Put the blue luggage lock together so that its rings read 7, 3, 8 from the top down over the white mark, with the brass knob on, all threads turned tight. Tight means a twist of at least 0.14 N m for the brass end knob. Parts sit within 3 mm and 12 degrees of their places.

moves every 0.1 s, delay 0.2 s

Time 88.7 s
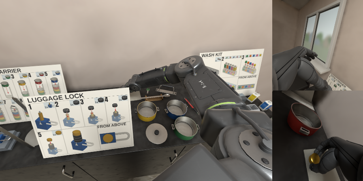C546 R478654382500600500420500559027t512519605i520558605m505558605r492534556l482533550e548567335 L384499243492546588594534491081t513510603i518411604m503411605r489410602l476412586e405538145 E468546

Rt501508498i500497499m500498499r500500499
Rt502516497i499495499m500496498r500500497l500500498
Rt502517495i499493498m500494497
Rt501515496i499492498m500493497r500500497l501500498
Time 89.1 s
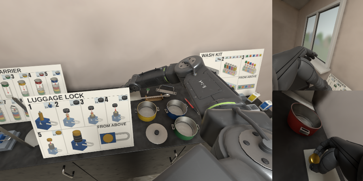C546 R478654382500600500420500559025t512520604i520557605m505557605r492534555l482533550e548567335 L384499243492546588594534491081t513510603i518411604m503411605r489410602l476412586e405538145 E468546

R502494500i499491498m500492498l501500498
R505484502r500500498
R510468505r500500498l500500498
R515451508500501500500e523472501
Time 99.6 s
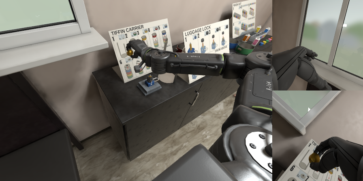C546 R493576386462569562463428558022t513522605i520556605m505555605r492536547l482535542e589555320 L384499243492546588594534491081t513510603i518411604m503411605r489410602l476412586e405538145 E468546

R546513491474500484500
R547522491472498482500
R541534492471493481500 L500500500
R532542494471488480500
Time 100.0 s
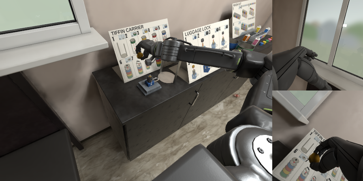C546 R506579384474586543455450574022t513522605i520556605m505555605r492536547l482535542e595552315 L384499243492546588594534491081t513510603i518411604m503411605r489410602l476412586e404538146 E468546

R521544496474484481500
R512542498477482482500
R506533498484484487500
R502524498491487492500
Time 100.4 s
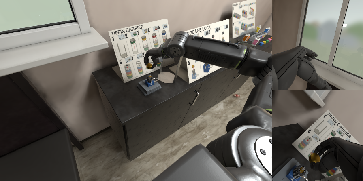C546 R517593382491599512438485577022t513522604i520556605m505555605r492536547l482535542e596551314 L384499243492546588594534491081t513510603i518411604m503411605r489410602l476412586e404538146 E468546

R501514498
R501506499499496499500
hold
R500500499
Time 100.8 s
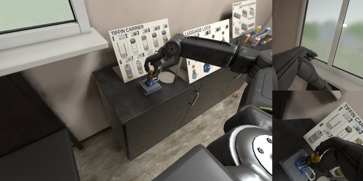C546 R518601381500600500427500569022t513522604i520556605m505555605r492536547l482535542e592552317 L384499243492546588594534491081t513510603i518411604m503411605r489410602l476412586e404538145 E468546

hold
hold
hold
Rt501517495m500494498
R500501499
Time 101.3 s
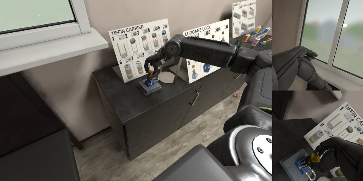C546 R518601381500600500427500568022t513522604i520556605m505555605r492536547l482535542e592552317 L384499243492546588594534491081t513510603i518411604m503411605r489410602l476412586e404538146 E468546

R500503499
R500505499
R501506498
R501507498
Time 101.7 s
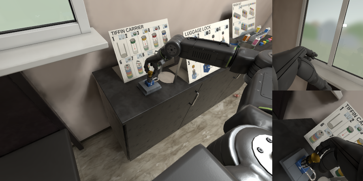C546 R518602381500600500427500568022t512522604i520556605m505555605r492536547l482535542e592552317 L384499243492546588594534491081t513510603i518411604m503411605r489410602l476412586e404538146 E468546

R501506499
R500504499
R500502499500499500500
hold
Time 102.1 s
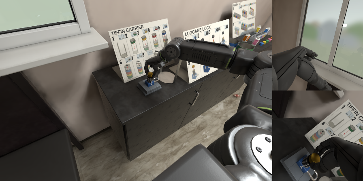C546 R518604381500600500427500568022t512522604i520556605m505555605r492536547l482535542e592552317 L384499243492546588594534491081t513510603i518411604m503411605r489410602l476412586e404538146 E468546

hold
hold
hold
R500500499500513500500
R500501498500527499500
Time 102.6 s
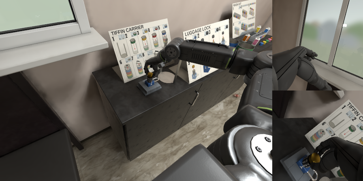C546 R518605381500600500426500568022t512522604i520556605m505555605r492536547l482535542e592553318 L384499243492546588594534491081t513510603i518411604m503411605r489410602l476412586e404538146 E468546

R500500498500537499500
R500500498500541500500t505517495m500493497e493497506
R500500499500542500500
R500500499501543500500
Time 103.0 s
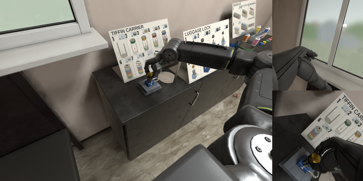C546 R518605381500600500443500582022t510522604i520556605m505556605r492536547l482535542e592553318 L384499243492546588594534491081t513510603i518411604m503411605r489410602l476412586e404538146 E468546

R500500499501543500500
R500500499501543500500e477497517 Le501500500
R499501498500542500500e473492518
R498501498500542500500e465472520
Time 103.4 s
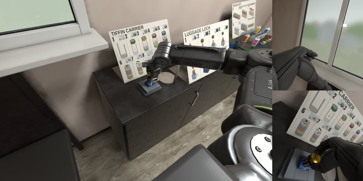C546 R518605381500600500486500599022t511522604i520556605m505556605r492536547l482535542e588553321 L384500243492546588594534491081t513510603i518411604m503411605r489410602l476412586e404538145 E468546

R498501498500542499500e456453520
R499501499500543499500e450443517
R501500500500543499500t507516495i498489497e445444513
R502500500500542499500t506512497i498492498m500493498e446453509
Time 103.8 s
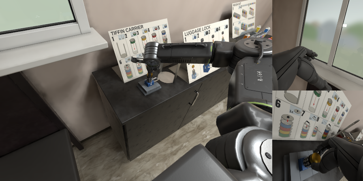C546 R517605381499600500532501595021t510523604i520557605m505557605r492536547l482535542e578545327 L384499243492546588594534491081t513510603i518411604m503411605r489410602l476412586e404538146 E468546

R502499501501531499500t502504499i499497499m500498499
Rt499500500i501500500m500501500
R501500500t499499500i501501500m500502500
Rt500498500i500502500m500502500
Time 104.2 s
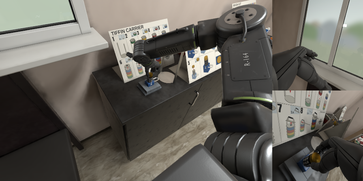C546 R518605381499600500569500572022t511522604i520557605m505557604r492536547l482535542e563530331 L384499243492546588594534491081t513510603i518411604m503411605r489410602l476412586e404538146 E468546

Rt500498500i500502500m500502500
Rt500497500i500502500m500502500
Rt500498500
hold
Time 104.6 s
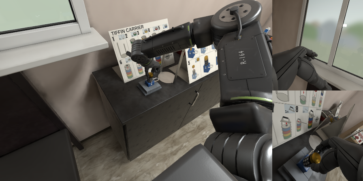C546 R518605381500600501574500567027t510520604i520560605m505560605r492536547l482535542e560529331 L384499243492546588594534491081t513510603i518411604m503411605r489410602l476412586e404538146 E468546

hold
R501500500499476500500t501499500r500499503l500499501e517496493
R501500499499452500500t502499500i499500500l500498504e542511488
R500500498499433500500r500498504l500499503e567533481
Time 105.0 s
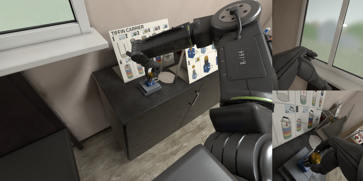C546 R518605381500600501573500568030t510519604i521561605m505561605r492536547l482535542e561529331 L384499243492546588594534491081t513510603i518411604m503411605r489410602l476412586e404538146 E468546

R500500498500426501500r500499505l501499505e576552475
R502499499501424501500t501499500e567554472
R504498501502424501500r500500502
R504497501503426501500m500500501r500500501l500500501
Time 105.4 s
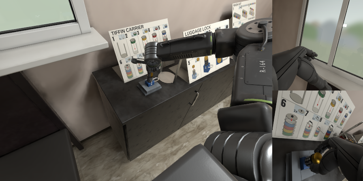C546 R517606380500600497511503599032t512518604i520561605m505562605r492534553l482533547e577536326 L384499243492546588594534491081t513510603i518411604m503411605r489410602l476412586e404538146 E468546

R503497501502429502500
R502497501502432502500r500500501l500500501
R501497502502433502500
R500496502502442503500t500504500i500496500m500494499
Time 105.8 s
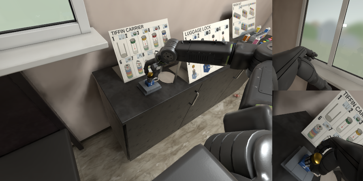C546 R518605380502600498434503575032t512517604i520561605m505562606r492534555l482533549e590546319 L384499243492546588594534491081t513510603i518411604m503411605r489410602l476412586e404538146 E468546

R499495501501462503500
R499495500t500504500i500496500m500494499
Rt500499500i500496500m500495500
R501497499500508500500i500495500m500501500
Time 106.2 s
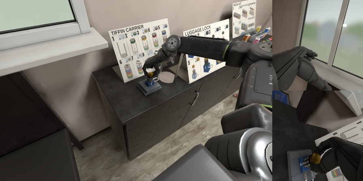C546 R518605381501600500404501527026t512519604i520558605m505557605r492534555l482533550e588548321 L384499243492546588594534491081t513510603i518411604m503411605r489410602l476412586e404538146 E468546

R501499499500529500500t500503500i500499500m500499500
R501499499500549500500t501511498i500498499m500496498r500500499l500500499
R500499498501561500500t501517496i499494498m500492497r500500497l500500498
R499498499501566501500t502517495i499491497m500490496l501500498e505503497
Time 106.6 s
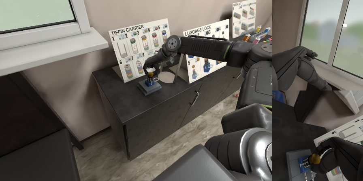C546 R518604381501600499409501541025t512519604i520556606m505557605r492534555l482533550e588548320 L384499243492546588594534491081t513510603i518411604m503411605r489410602l476412586e404538146 E468546

R499498499502570501500t502516496i498490497m500489496r500500498l501501498
R500498500502574501500r500500498l501501498
R500497501503576500500r500500498l500500498e466488524
R499498500502575500500r500500498l500500498e453479529
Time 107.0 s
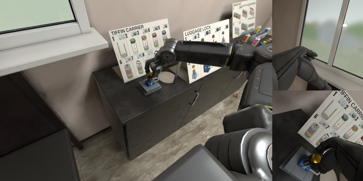C546 R518605381501600498459503591022t512522604i520555605m506557605r492534552l483533547e590548319 L384499243492546588594534491081t513510603i518411604m503411605r489410602l476412586e404538146 E468546

R499498499502569499500e442461528
R500498499501563499500r500500498l500500498e434447522 Le502499498
R502497499501553498500t502511498i499495499m499493498l500500499e436445514
R503497500501536498500t501502500i500499500m500498500r500500501l500500501
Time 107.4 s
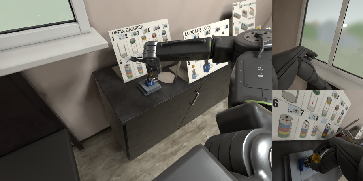C546 R517605381498600499538502592022t512522604i520555605m506556605r492534550l482533545e578543327 L384499243492546588594534491081t513510603i518411604m503411605r489410602l476412586e404538146 E468546

R503497499501520498500t500499500i500501500m500501500l500500501
Rt500499500i500501500m500501500
Rt500498500i500502500m500502500
Rt500498500i500502500m500502500
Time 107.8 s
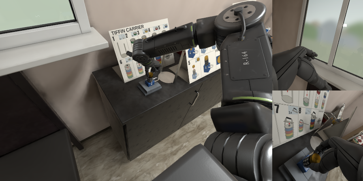C546 R518604381500600500570500571026t512520605i520557605m506558606r492534550l482533545e563529330 L384499243492546588594534491081t513510603i518411604m503411605r489410602l476412586e405537145 E468546

Rt500497499i500502499m500502499
Ri499502499
R500499500500499500500t500499500
R501499500500483500500e512499496
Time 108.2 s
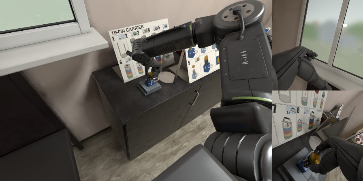C546 R518604381500600500571500570031t512517604i520560605m506560605r492534551l482533545e562529330 L384499243492546588594534491081t513510603i518411604m503411605r489410602l476412586e405538145 E468546

R501500499500460500500l500500501e536507489
R501501498499440501500r500500502l500499502e560529483
R500500498500429501500t501500500i501501501r500501503l501499502e570546477
R501499499501426501500l501499502e567555473
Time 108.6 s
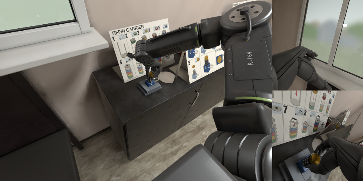C546 R518604381500600499552500585032t512517604i519561604m506561605r492534551l482533546e566529329 L384499243492546588594534491081t513510603i518411604m503411605r489410602l476412586e405538145 E468546

R503498500502425501500r500500502
R504497501502426501500m500500501l500500501
R504497501502428501500
R502497501502430502500
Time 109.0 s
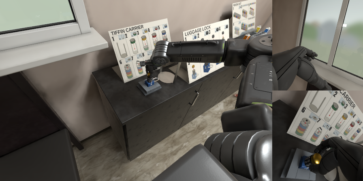C546 R517605380501600497473503596033t513517604i520562605m506562605r492534554l483532548e586544322 L384499243492546588594534491081t513510603i518411604m503411605r489410602l476412586e404538146 E468546

R501498502502431502500l500501501
R500497502502439503500t500504500i500495500m500495499r500500501l500501502
R499497501501459504500t500505500m500494499
Ri500494500m500494500
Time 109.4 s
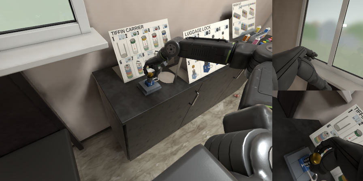C546 R518605381503600499413503549033t513517604i520561605m506562606r492534554l482533549e590547319 L384499243492546588594534491081t513510603i518411604m503411605r489410602l476412586e404538146 E468546

Rt500501500i500494500m500501500
R500498499500506500500t500503499i499498499m500499499
R501499499500527499500t500510498i499496499m500496498r500500499l500500498
R501500499500547499500t501514497i499494498m500494498r500500497
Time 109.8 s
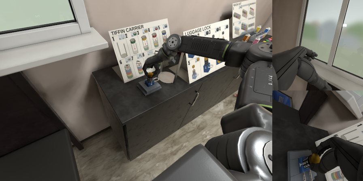C546 R518604381500600500403500524026t513519605i521556606m506558605r492534555l482533550e587548321 L384499243492546588594534491081t513510603i518411604m503411605r489410602l476412586e404538145 E468546

R500499499501561500500t501511498i499495499
R499498499501566501500t502512497i499493498m499494498r500500498l501500498
R499498499502570501500t503513497i499492498m499493498r500500498
R499498500502573501500t504515496i499491498m499492498r500500498l501500498
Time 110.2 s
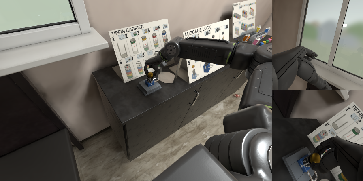C546 R518605381502600499427502568023t511522604i520557606m506557605r492534553l482533548e591548319 L384499243492546588594534491081t513510603i518411604m503411605r489410602l476412586e404538146 E468546

R499498500502575500500t504516495i498491497r500500498l500500498e467487523
R499498500502576500500m500492497r499500498l500500498e455482528
R498499499502574499500r499500498l500500498e439462529
R499499499502571498500t503514496i499491498m500493498e426445524
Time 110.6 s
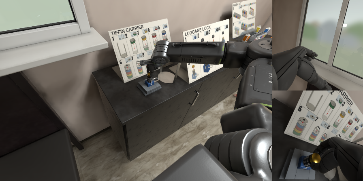C546 R518605381500600498499502600022t512522604i520557605m505557605r492534550l483533546e586546322 L384499243492546588594534491081t513510603i518411604m503411605r489410602l476412586e404538146 E468546

R502497499502555498500t502506499i500496500m500497500e434447515
R503497500502534498500t501500500i500501500m500500501r501500501l500500501
R503497500501516498500t500499500m500501500
Rt501498500i500502500m500501500r500500501
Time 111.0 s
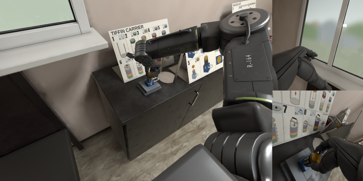C546 R518605381499600500565501576023t511522604i520557606m505557605r492534549l482533544e567532330 L384499243492546588594534491081t513510603i518411604m503411605r489410602l476412586e404538146 E468546

Rt501498500i500502500m500502499
R501499499t501498500i500503500m500502499
Rt500498500i500502500
Rm500501500r500500501l500500501
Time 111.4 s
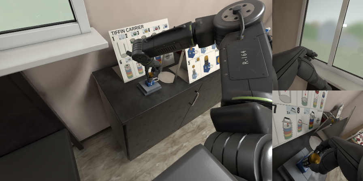C546 R518604381500600500571500570028t512519604i520560605m505560605r492533550l482533545e562529330 L384499243492546588594534491081t513510603i518411604m503411605r489410602l476412586e404538146 E468546

Rt500499500r500500502
Rr500499502l500500501
R501499499500483500500r500500502l500500501
R501500499500460501500r500500502l500500501
R500500499499440501500l500500501e560529483
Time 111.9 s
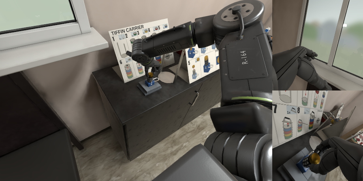C546 R518604381500600500571500570031t512518604i520561605m505561605r492533551l482533546e561529330 L384499243492546588594534491081t513510603i518411604m503411605r489410602l476412586e404538146 E468546

R500500498500430501500r500500502l500500501e570547477
R502499499501426501500r500501502l501500503e567556473
R504498500502425501500t501499500m501500500
R504497501502426501500l500500501
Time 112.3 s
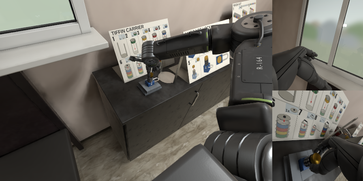C546 R517605381500600498525502597032t512517604i520561605m505561605r492533554l482533548e576535326 L384499243492546588594534491081t513510603i518411604m503411605r489410602l476412586e404538146 E468546

R503497501502428501500
R502497501502430502500
R502498502502431502500
R500497502502439503500t500504500i500495500m500496500
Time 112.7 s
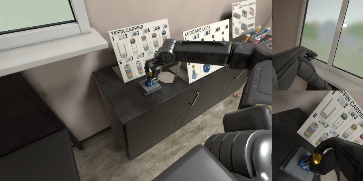C546 R518605380502600497445503584032t513517604i520561605m506562605r492534555l482533550e590547319 L384499243492546588594534491081t513510603i518411604m503411605r489410602l476412586e404538146 E468546

R499497501501459503500i500494500m499500500
Rt500504500i500499500m500501500
Rt500501500
R500499499501506501500t500504499i499496499m500497499
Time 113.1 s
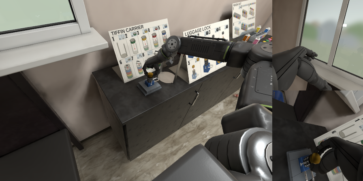C546 R518605381501600500405501530028t513519604i520558606m505560605r492534555l482533550e588548321 L384499243492546588594534491081t513510603i518411604m503411605r489410602l476412586e404538146 E468546

R501500499500527500500t500508499i499493499m500494499r500500498l501500498
R501500499500547500500
R500499499500560500500t501507499r500500498l501500498
R499499499501566501500t502509498i499493498m500496499r500500498l500500498
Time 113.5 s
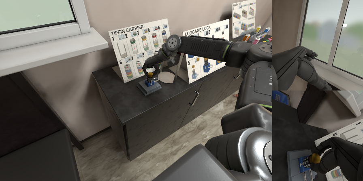C546 R518605381501600500406501533025t512521604i520557605m505559604r492534555l482533549e588548320 L384499243492546588594534491081t513510603i518411604m503411605r489410602l476412586e404538146 E468546

R499499500502570501500t502511497i499492498m500494498r500500498
R500499500502573501500t502512497r500500498l500500498
R500498500502575501500t502514496i498491498m499493498r500500498e467488523
R500498500502576500500t503514496r500500498l500501498e455482528
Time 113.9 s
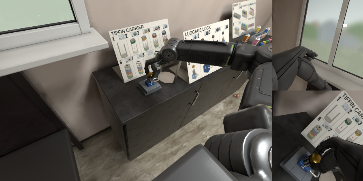C546 R518605381501600498449502586023t512522604i520556605m506558605r492534552l482533547e590547319 L384499243492546588594534491081t513510603i518411604m503411605r489410602l476412586e404538146 E468546

R499499499501574499500i498491497r500500498e439462529
R500499499501572498500t502513496i499492497m500494498e425445525 Le503499498
R502497499501556498500t501506499i500496499m500497499e434447515
R503497500502535498500t500499500i500500501m501500500r500500501l500499501
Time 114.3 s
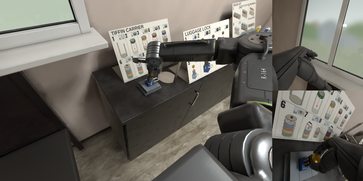C546 R518605381498600499529502596022t513523604i520556605m505558604r492534549l482534544e578542327 L384499243492546588594534491081t513510603i518411604m503411605r489410602l476412586e404538146 E468546

R503497499t500498500i500501500m500501500
R503498499500506499500t500498500i499502500m500501500
Rt500498500i499502500m500502500
R501499499t500498500i500502500m500502500
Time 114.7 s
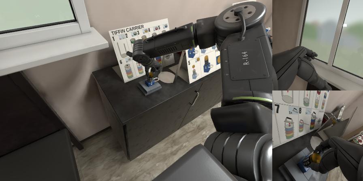C546 R518604381499600501570500571026t512521604i521558606m505560605r492534550l482533545e563529330 L384499243492546588594534491081t513510603i518411604m503411605r489410602l476412586e405537145 E468546

Rm500501500
Rm500499500
Ri500502500m500499500r500500502l500500501
R501499499500499500500t501499500r500500503
